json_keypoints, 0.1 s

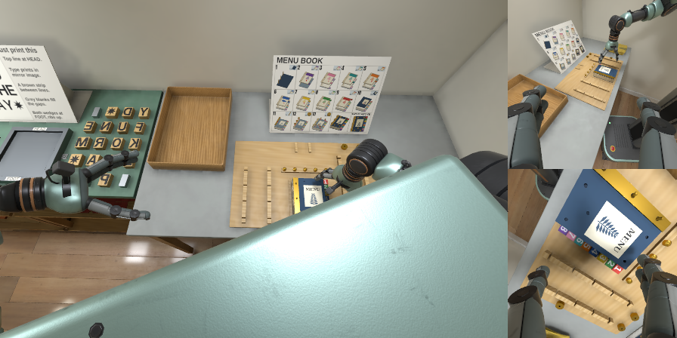R 257 -374 102, 0 0 -100, 96 26 0, 126, tips 0 -73 146, 12 73 147, -12 73 147. L 381 144 355, 0 -87 -50, -100 0 0, 126, tips 0 75 145, 12 -74 147, -12 -74 147. Base. Camera 110 -23 816, 41 -16 -90, -37 -93 0
{"right": {"points": [256.5, -374.4, 221.9, 186.3, -393.6, 101.7, 327.3, -355.2, 102.1], "thumb": [0.0, -72.8, 146.4], "index": [11.5, 72.6, 146.9], "middle": [-11.5, 72.6, 147.0]}, "left": {"points": [380.8, 247.6, 415.0, 307.8, 143.6, 355.1, 453.9, 143.6, 355.3], "thumb": [0.0, 75.1, 145.5], "index": [11.5, -74.1, 146.5], "middle": [-11.5, -74.1, 146.5]}, "base": [0.0, 0.0, 0.000]}

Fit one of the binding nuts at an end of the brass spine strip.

{"right": {"points": [256.5, -374.5, 221.9, 186.3, -393.6, 101.7, 327.3, -355.2, 102.1], "thumb": [0.0, -75.1, 146.1], "index": [11.5, 73.1, 147.0], "middle": [-11.5, 73.0, 147.0]}, "left": {"points": [380.7, 247.5, 415.1, 307.6, 143.5, 355.1, 453.7, 143.4, 355.4], "thumb": [0.0, 75.2, 145.4]}, "base": [-0.1, -0.2, 0.000]}
